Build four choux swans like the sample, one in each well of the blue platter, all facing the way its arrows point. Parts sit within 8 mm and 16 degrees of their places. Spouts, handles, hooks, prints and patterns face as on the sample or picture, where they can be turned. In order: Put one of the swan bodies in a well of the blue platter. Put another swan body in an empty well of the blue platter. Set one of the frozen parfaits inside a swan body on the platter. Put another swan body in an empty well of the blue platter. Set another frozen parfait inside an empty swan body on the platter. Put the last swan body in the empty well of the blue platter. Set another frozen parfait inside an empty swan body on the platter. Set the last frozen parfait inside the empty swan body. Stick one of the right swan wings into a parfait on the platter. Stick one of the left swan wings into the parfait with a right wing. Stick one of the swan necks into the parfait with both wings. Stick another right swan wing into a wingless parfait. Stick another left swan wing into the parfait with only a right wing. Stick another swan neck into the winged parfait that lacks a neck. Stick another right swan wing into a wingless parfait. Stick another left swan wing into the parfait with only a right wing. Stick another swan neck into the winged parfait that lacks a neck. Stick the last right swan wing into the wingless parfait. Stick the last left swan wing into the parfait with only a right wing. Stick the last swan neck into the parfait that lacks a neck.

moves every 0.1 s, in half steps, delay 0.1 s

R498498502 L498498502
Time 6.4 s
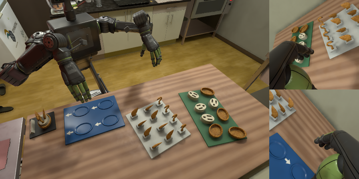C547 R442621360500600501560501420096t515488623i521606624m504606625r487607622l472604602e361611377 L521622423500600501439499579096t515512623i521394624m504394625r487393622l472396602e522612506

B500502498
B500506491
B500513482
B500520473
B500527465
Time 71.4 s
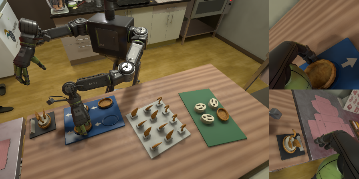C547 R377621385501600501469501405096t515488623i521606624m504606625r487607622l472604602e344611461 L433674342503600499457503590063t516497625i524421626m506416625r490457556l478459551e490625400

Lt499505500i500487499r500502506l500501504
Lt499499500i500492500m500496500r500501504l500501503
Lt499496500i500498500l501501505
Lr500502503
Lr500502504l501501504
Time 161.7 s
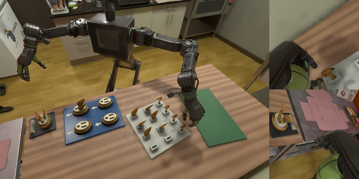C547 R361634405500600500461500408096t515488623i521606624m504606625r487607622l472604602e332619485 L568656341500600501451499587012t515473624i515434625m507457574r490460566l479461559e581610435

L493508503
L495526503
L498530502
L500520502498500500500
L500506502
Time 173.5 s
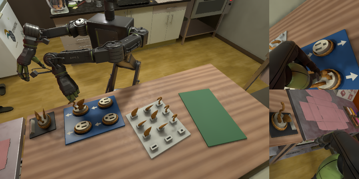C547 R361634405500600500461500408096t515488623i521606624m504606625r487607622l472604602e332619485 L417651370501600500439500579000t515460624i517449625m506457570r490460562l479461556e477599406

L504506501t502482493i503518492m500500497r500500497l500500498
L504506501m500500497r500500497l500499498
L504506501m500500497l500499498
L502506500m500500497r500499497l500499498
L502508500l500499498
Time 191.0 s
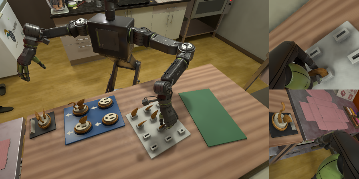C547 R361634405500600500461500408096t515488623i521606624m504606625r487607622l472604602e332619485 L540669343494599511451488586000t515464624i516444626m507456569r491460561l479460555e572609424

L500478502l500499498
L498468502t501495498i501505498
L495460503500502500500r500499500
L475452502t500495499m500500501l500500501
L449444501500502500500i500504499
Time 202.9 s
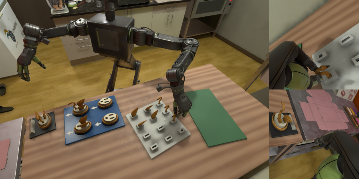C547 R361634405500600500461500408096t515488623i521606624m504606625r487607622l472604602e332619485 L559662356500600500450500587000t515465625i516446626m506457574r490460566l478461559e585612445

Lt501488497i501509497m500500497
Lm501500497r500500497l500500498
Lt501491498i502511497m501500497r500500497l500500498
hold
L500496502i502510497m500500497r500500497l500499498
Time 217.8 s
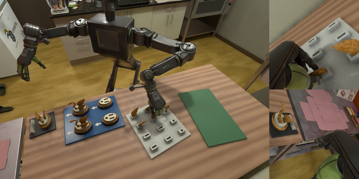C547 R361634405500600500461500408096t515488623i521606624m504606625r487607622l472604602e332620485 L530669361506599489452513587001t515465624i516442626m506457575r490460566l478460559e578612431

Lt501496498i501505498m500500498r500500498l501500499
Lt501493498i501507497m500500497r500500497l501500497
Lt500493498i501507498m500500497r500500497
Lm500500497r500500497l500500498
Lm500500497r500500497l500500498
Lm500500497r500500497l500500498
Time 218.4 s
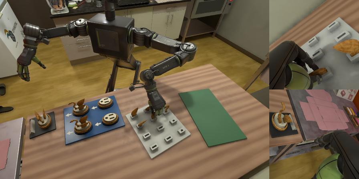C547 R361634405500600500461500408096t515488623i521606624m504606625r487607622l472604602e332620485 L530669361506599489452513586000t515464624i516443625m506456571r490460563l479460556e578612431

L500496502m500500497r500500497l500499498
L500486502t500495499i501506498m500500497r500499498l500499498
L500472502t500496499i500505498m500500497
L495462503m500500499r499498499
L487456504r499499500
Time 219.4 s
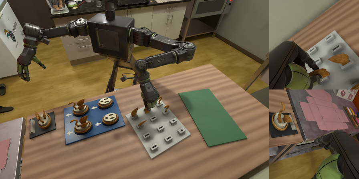C547 R361634405500600500461500408096t515488623i521606624m504606625r487607622l472604602e332620485 L517654362506599488454513588000t515464624i516443626m506456567r490459559l478459554e572607423

L393480527500506500500r500500501e424476437
L394488535500506500500m500500501
L397496542500506500500i500504499l501501501
L400502549500506500500e409478453
L402504555500506500500e403458462
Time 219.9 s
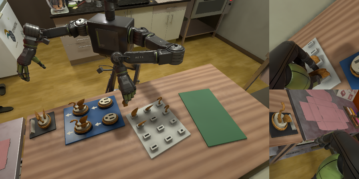C547 R361634405500600500461500408096t515488623i521606624m504606625r487607622l472604602e332619485 L488650370507599487459515590000t515464624i516443626m506456568r490459560l478460554e551602407

L407506562498506500500e395442473
L413508565498506500500e391436484
L426512560500506500500e397444495
L442518550e412456502
L466524532502502500500e438470505
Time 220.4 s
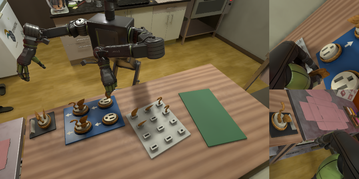C547 R361634405500600500461500408096t515488623i521606624m504606625r487607622l472604602e332619485 L463652386507599485464517592000t515464624i516443626m506456568r490459561l479460555e523588401

L485524514500502500500e462480505
L499514504500502500500e485490503
hold
hold
hold
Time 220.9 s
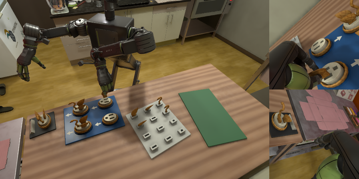C547 R361634405500600500461500408096t515488623i521606624m504606625r487607622l472604602e332619485 L458657390507599485466517592000t515464624i516443626m506456568r490459561l479460555e513583402

hold
hold
L504500501
hold
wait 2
L504500501500500502500
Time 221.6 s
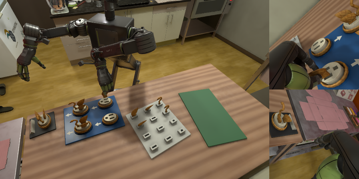C547 R361634405500600500461500408096t515488623i521606624m504606625r487607622l472604602e332619485 L459657390507599485466516593000t515464624i516443626m506456568r490459561l479460555e513583402

L506504499499500504500
L509508498499500506500
L506508499499502506500
L504510501
L502510500500500500500
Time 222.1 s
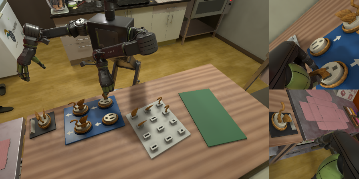C547 R361634405500600500461500408096t515488623i521606624m504606625r487607622l472604602e332619485 L459659390503599484466516593000t515464624i516443626m506456568r490459561l479460555e516584401

L502510502
L502508502
L502510502
L502510500
L502510500
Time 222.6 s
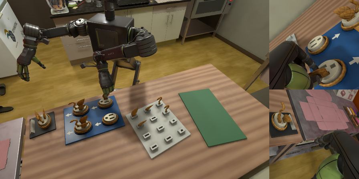C547 R361634405500600500461500408096t515488623i521606624m504606625r487607622l472604602e332619485 L459662390503599485466516593000t515464624i516443626m506456568r490459561l479460555e515586401

L504510501
L504510503
L502508502
L502504500
L502498500
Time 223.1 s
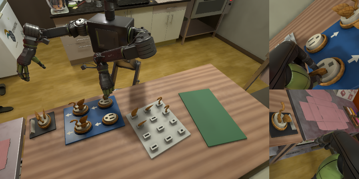C547 R361634405500600500461500408096t515488623i521606624m504606625r487607622l472604602e332619485 L459665390503599485466516593000t515464624i516443626m506456568r490459561l479460555e514588400

hold
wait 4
Lt500498500
Lt500499500i500502500
Lt500501500i500499500
Lt500503500i500497500
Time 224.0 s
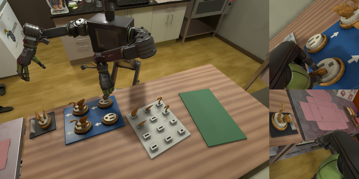C547 R361634405500600500461500408096t515488623i521606624m504606625r487607622l472604602e332619485 L459664390503599485466516593001t515465624i516443626m506456568r490459561l479460555e514588400

L504498501t500505500i499495500
hold
Lt500501500i499496500m500500502r500500502l500500502
Lt500501500r500501503l500501502
Lm500500502r500501503l500501503
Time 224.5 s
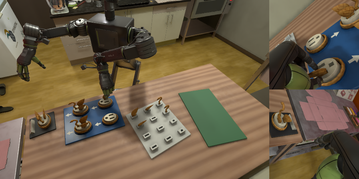C547 R361634405500600500461500408096t515488623i521606624m504606625r487607622l472604602e332619485 L459664390503599485466516593008t515469624i515437626m506456569r490459562l479460556e514588400

Lm500500502r500501503l500500502
Lm500500502r500500502
Lm500500502l501500502
Lm500500502r500500501
L501490504
L501482506
L501470504
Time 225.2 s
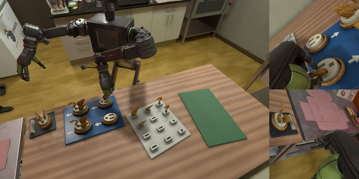C547 R361634405500600500461500408096t515488623i521606624m504606625r487607622l472604602e332619485 L459663390503599485466516593009t515470624i515436626m506456573r490460566l479461560e514587400

L504460501
L528454481502498502500
L557456458506496503500
L578470441509494504500e604496523
L586488432511494504500e601506527
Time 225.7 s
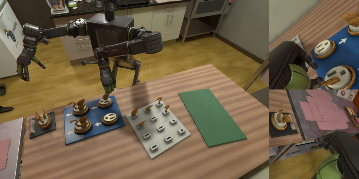C547 R361634405500600500461500408096t515488623i521606624m504606625r487607622l472604602e332619485 L465654386503599487464513592009t515470624i515436626m506456574r490460566l479461560e525583403

L588498431511494504500e592514529
L588500431511492504500
L588502431511492504500
L590504429511492504500
L590506429511492504500
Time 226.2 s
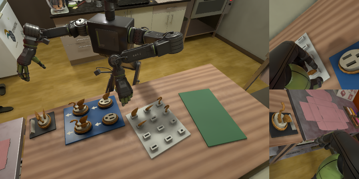C547 R361634405500600500461500408096t515488623i521606624m504606625r487607622l472604602e332620485 L488653367499600499458501591009t515470624i515436626m506456574r490460566l479461560e550588410

L588508433509492504500e537520519
L581512438509494504500e524514513
L569516446508494503500e515516507
L547524464506496503500e508516501
L521528484504496503500
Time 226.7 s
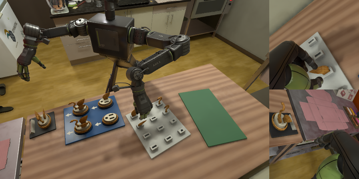C547 R361634405500600500461500408096t515488623i521606624m504606625r487607622l472604602e332619485 L510657349495599509452489587009t515470624i515436626m506456574r490460566l479461560e559593415

L507516497
L500506502
hold
hold
hold
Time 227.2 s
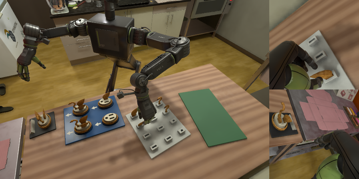C547 R361634405500600500461500408096t515488623i521606624m504606625r487607622l472604602e332619485 L513661347493599511451487586009t515470624i515436626m506456574r490460566l479461560e560595414

hold
hold
L497496504
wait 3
L502506502500502500500
L502516502
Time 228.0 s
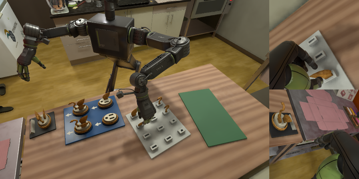C547 R361634405500600500461500408096t515488623i521606624m504606625r487607622l472604602e332619485 L512661347493599511451487586009t515470624i515436626m506456574r490460566l479461560e559595414

L502530502
L502536502
L500528502
L500514502
hold
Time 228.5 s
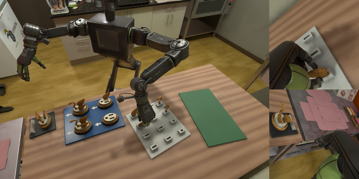C547 R361634405500600500461500408096t515488623i521606624m504606625r487607622l472604602e332619485 L512669347493599511451487586009t515470624i515436626m506456574r490460566l479461560e559598413

hold
L500498502
hold
Lt500495500i501507500
hold
Li501507499m500501501
Lt500496500i501507499
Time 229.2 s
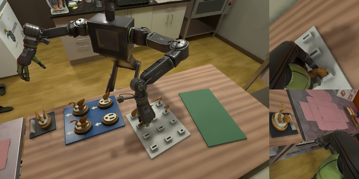C547 R361634405500600500461500408096t515488623i521606624m504606625r487607622l472604602e332619485 L512669347493599511451487586002t515466624i516442626m506456574r490460566l479461560e559599413

Lt500501500i500504500
Lt501496498i501504498m500500499r500500499l500500499
Lt501492497i501506497m500500497r500500497l500500497
hold
Lt500492498i501507498m500500497r500500497l501500497
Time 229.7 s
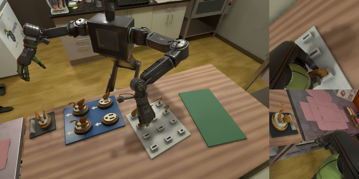C547 R361634405500600500461500408096t515488623i521606624m504606625r487607622l472604602e332619485 L512669347493599511451487586000t515465624i516445625m506457572r490460564l479461558e559599413

Lm500500497r500500497
Lm500500497r500500497l501499498
L502496502t501494499m500500497r500500497l500499498
L502486502t501495499i501506498m500500497r500499498
L500474502i501505499l500499499
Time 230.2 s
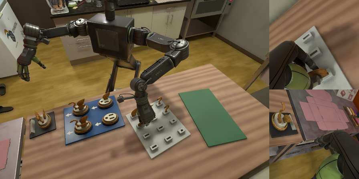C547 R361634405500600500461500408096t515488623i521606624m504606625r487607622l472604602e332619485 L512668347493599511451487586000t515465624i516445625m507456567r490460560l479460554e559598413

L497466504m500499499r500498499
L492462509500502498500t500495499
L472458521500504500500i500504498r499499500e492476501
L449452535500506500500m500500501
L430458548502506500500r500500501l500500501
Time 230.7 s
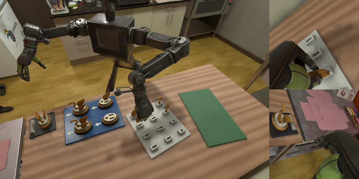C547 R361634405500600500461500408096t515488623i521606624m504606625r487607622l472604602e332619485 L508659350494599511453487587000t515466624i516445626m507456567r490458559l479459554e559595414

L418466556502508500500
L416474560502508502500t501496499e462476483
L416482560502508502500e459474482
L416486560502508502500e451478479
L413490561502508500500e445478478
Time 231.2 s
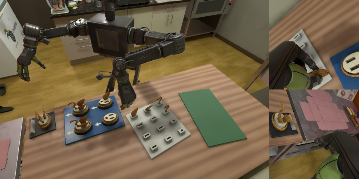C547 R361634405500600500461500408096t515488623i521606624m504606625r487607622l472604602e332619485 L486652365494599512460486590000t515465624i516445625m507456567r490458560l478459554e551588411

L415496562502508500500e439482477
L418500558502508502500e437486478
L430512550502508502500e442492481
L446520539502506502500
L471526523502504502500
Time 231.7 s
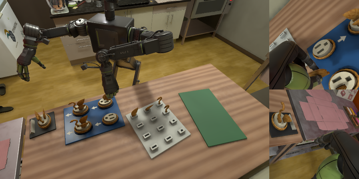C547 R361634405500600500461500408096t515488623i521606624m504606625r487607622l472604602e332619485 L465653380494599514466485593000t515465624i516445625m507456567r490458560l478459554e535584405

L490526508500504500500
L500516502500502500500
hold
hold
hold
hold
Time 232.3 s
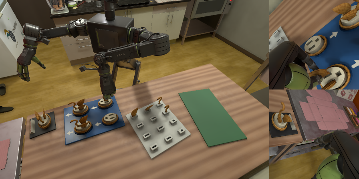C547 R361634405500600500461500408096t515488623i521606624m504606625r487607622l472604602e332620485 L462658382494599514468485594000t515465624i516445625m507456567r490458560l478459554e531586403

hold
L504498501
hold
L504498501
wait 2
L502500500
L502504500506494501500
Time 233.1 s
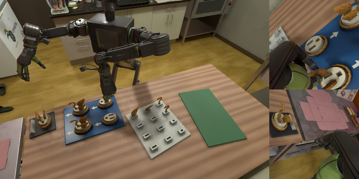C547 R361634405500600500461500408096t515488623i521606624m504606625r487607622l472604602e332620485 L462658382494599514468485594000t515465624i516445625m507456567r490458560l478459554e531586403

L502508500510488502500
L502510502508492501500
L502510502
L502510502
L502510502
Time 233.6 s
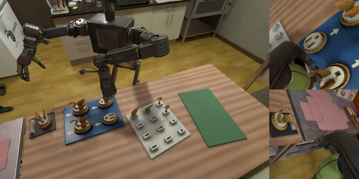C547 R361634405500600500461500408096t515488623i521606624m504606625r487607622l472604602e332620485 L462660382492598519463480591000t515465624i516445625m507456567r490458560l478459554e531587403

L502510502
L502510500
L502510500
L502510502
L502510502
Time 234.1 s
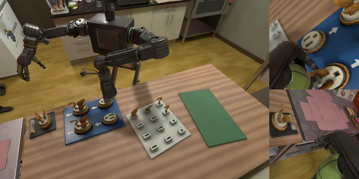C547 R361634405500600500461500408096t515488623i521606624m504606625r487607622l472604602e332620485 L462663382492598519463480591000t515465624i516445625m507456567r490458560l478459554e530589402

L502508502
L502506502
L502498502
hold
hold
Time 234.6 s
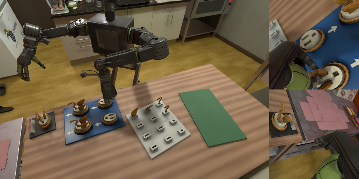C547 R361634405500600500461500408096t515488623i521606624m504606625r487607622l472604602e332620485 L462665382493598519463480591000t515465624i516445625m507456567r490458560l478459554e530590402

hold
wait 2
Li500502500
Lt500499500i500501500
Lt500501500i500499500
Lt500503500i500497499
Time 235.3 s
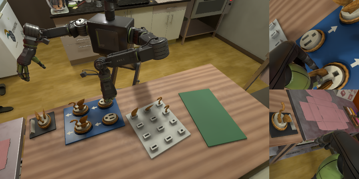C547 R361634405500600500461500408096t515488623i521606624m504606625r487607622l472604602e332620485 L462664382492598519463480591001t515466625i516444626m507456567r490458560l478459554e530590402

Lt500505500i499495500
Lt500507500i499491500m500500502r500500502l500500502
Lt500504500m500501504r500502503l501502503
Lm500501505r500501504
Lr500501503l500501503
